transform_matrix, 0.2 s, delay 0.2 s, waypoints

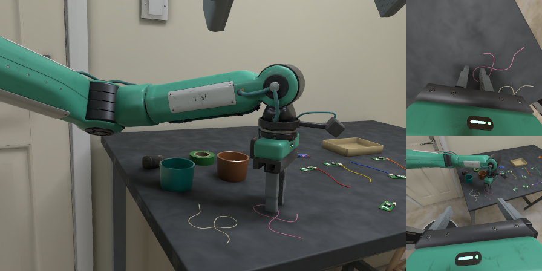R 484 -51 1156, 13 83 -54, 99 -6 15, 110. L 655 254 863, 4 -5 -100, -72 -70 0, 26. Camera 358 -252 1122, 28 93 -25, 96 -28 6
right matrix: -0.089 0.988 0.128 0.484 0.555 -0.058 0.830 -0.051 0.827 0.145 -0.543 1.156; gripper: 0.110
left matrix: 0.696 -0.717 0.042 0.655 -0.715 -0.698 -0.048 0.254 0.063 0.003 -0.998 0.863; gripper: 0.026

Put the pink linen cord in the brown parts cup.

right matrix: -0.090 0.988 0.129 0.484 0.555 -0.057 0.830 -0.050 0.827 0.146 -0.543 1.156
left matrix: 0.696 -0.716 0.041 0.655 -0.715 -0.698 -0.050 0.253 0.064 0.005 -0.998 0.861; gripper: 0.000
